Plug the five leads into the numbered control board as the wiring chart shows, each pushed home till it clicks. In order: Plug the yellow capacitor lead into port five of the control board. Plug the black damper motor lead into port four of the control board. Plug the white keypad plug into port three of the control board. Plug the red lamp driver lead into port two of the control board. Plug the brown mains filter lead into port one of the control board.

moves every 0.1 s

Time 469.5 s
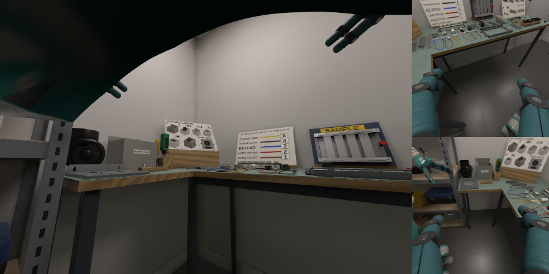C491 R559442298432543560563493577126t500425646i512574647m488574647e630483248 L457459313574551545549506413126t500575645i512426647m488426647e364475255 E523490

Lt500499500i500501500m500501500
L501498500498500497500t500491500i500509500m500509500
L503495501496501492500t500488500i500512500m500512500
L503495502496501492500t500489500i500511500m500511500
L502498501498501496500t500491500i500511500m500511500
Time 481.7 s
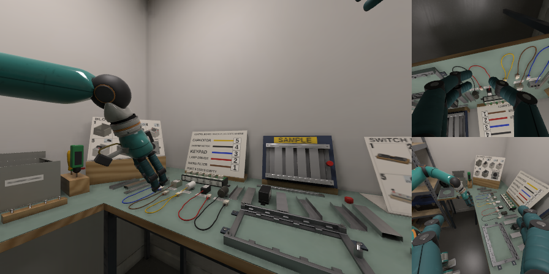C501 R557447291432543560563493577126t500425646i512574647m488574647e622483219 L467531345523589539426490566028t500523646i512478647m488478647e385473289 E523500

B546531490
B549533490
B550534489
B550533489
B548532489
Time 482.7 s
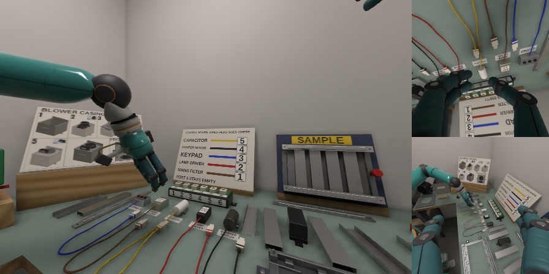C501 R557447291432543560563493577126t500425646i512574647m488574647e622483220 L467532345523589539426490566028t500523646i512478647m488478647e385472291 E523500

hold
hold
B500500500
E503511
E508532
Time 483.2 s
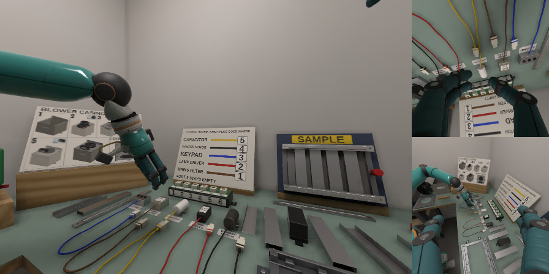C501 R557447291432543560564493577126t500425646i512574647m488574647e621483221 L467531345523589539426490566028t500523646i512478647m488478647e385472293 E523501

E513552
E514557
E510541
hold
hold
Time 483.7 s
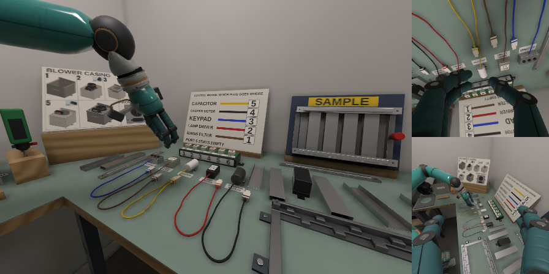C515 R560441286436543564568493573126t500425646i512574647m488574647e621477213 L474526345525589538430490570028t500523646i512478647m488478647e389467298 E526514

hold
hold
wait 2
L504501499496500503500
L508503497492500506500
L512509495489501507500
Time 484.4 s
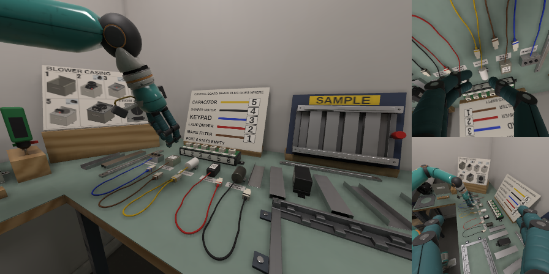C515 R560441286436543564568493573126t500425646i512574647m488574647e621477213 L476526345521592532430491571028t500523646i512478647m488478647e393468301 E526514

L512517495487501508500
L510526495486501509500
L508532497486501510500
L505532499488501508500
L502528500491500506500
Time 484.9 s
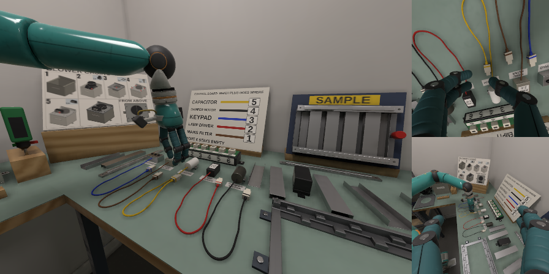C515 R560441286436543564568493573126t500425646i512574647m488574647e621477213 L480540342506599508433498574028t500523646i512478647m488478647e407476309 E526514

L500517500495500504500
hold
hold
hold
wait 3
L499500500
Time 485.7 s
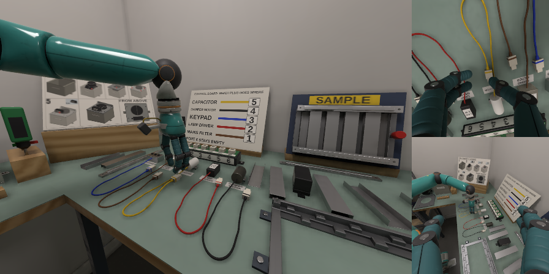C515 R560441286436543564568493573126t500425646i512574647m488574647e621477213 L480545342502600504433499574028t500523646i512478647m488478647e410478310 E526514

hold
hold
hold
L498503505
L495506509499499500500
L494510510
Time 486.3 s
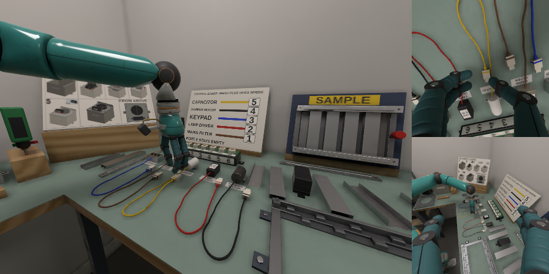C515 R560441286436543564568493573126t500425646i512574647m488574647e621477213 L479546344502600503432499574028t500523646i512478647m488478647e410479310 E526514

L495512510500499500500
L496513507
L498513503500499500500
L499514500500499500500
L500514500
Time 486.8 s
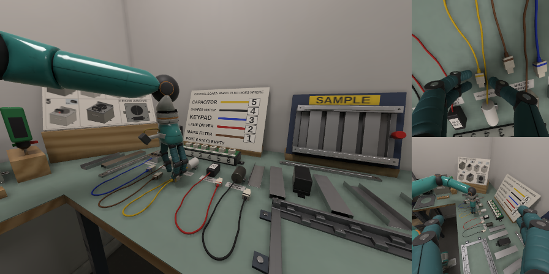C515 R560441286436543564568493573126t500425646i512574647m488574647e621477213 L477553347502600503431499572028t500523646i512478647m488478647e410483310 E526514

L500512500
L500509500
L500506500
L500503500
hold
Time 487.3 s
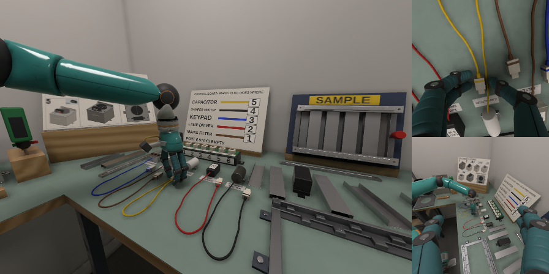C515 R560441286436543564568493573126t500425646i512574647m488574647e621477213 L477557347502600503431499572028t500523646i512478647m488478647e411485310 E526514

hold
Lt500495500i500504500m500505500
Lt500494500i500505500
Lt500494500i500505500m500505500
Lt500494500i500505500m500505500
Lt500494500i500505500m500505500
